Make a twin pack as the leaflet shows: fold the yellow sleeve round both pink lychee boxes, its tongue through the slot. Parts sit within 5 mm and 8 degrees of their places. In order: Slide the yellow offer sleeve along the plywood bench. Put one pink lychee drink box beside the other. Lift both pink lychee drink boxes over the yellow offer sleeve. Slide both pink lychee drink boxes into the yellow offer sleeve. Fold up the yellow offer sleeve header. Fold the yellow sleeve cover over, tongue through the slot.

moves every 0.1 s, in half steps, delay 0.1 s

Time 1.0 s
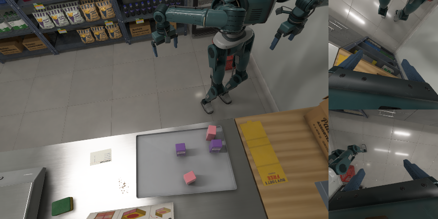C563 R481680424500600500411500454110e552623401 L628680420500600500588500547110e694642454

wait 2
B501497499
B503493497
B504490495
B506488494
B507485492
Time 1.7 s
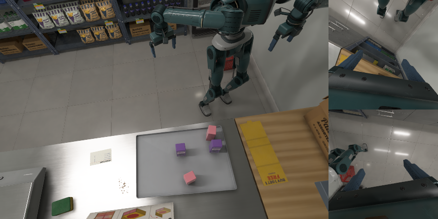C563 R478680423500600500411500455110e549622399 L625680417500600500589500546110e692642451

B508482491
B509480490
B510477489
B511475487
B512473486
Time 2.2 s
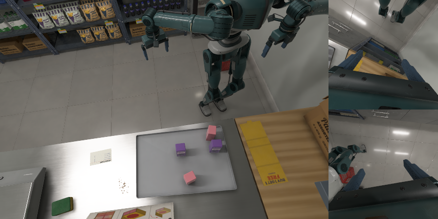C563 R467680418500600500409500458110e538622392 L614680407500600500591500542110e683642439

B513471486
B513468485
B514466483
B515465482
B516465482
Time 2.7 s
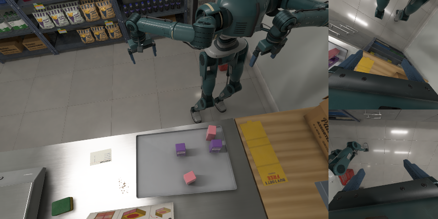C563 R450680412500600500407500464110e520622382 L596680392500600500593500537110e667642420

B516464482
B516462482
B516461481
B517461481
B517461481
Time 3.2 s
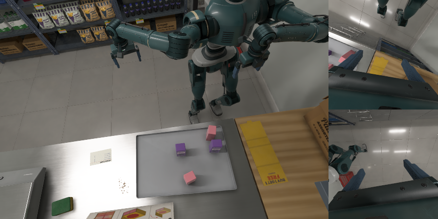C563 R429680406500600500404500471110e497622371 L573680375500600500595500530110e646642398

B517461481
B516462481
B516463481
B516463481
B515464482
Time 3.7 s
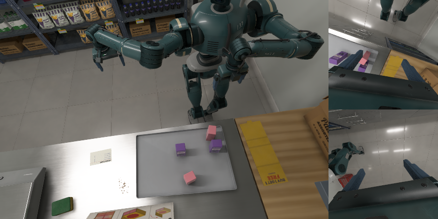C563 R407680402500600500403500478110e472622361 L549680360500600500597500523110e623642378

B515465483
B514467484
B514469485
B513471485
B512473486
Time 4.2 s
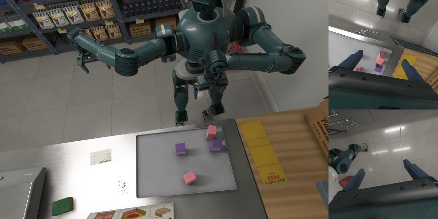C563 R388680399500600500401500484110e449622355 L526680349500600500599500516110e601642361

B511475488
B510477489
B509480490
B507483491
B506485493
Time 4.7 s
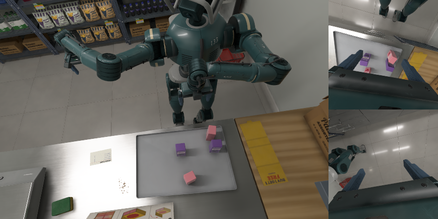C563 R374680398500600500401500488110e433623351 L510680341500600500599500512110e585642350

B505488494
B504491495
B503494497
hold
hold
